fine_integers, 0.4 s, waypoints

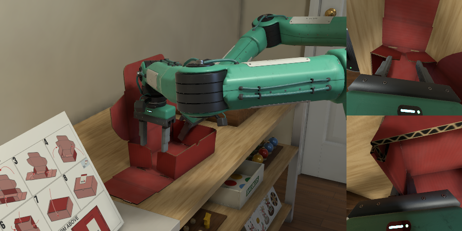R 627 19 34, 47 -6 -88, 14 99 1, 12. L 622 239 89, 1 0 -100, 99 -14 1, 63. Base. Camera 20 1403 664, 40 -85 -35, -90 -43 2
62696,1941,3433,1831,26407,-383,1222,62160,23902,8948,23687,20481,156,6271,0,0,0

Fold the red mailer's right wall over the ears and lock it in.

62830,1723,3586,1888,26420,-464,1076,62174,24109,7567,23812,20568,7,6410,0,0,0
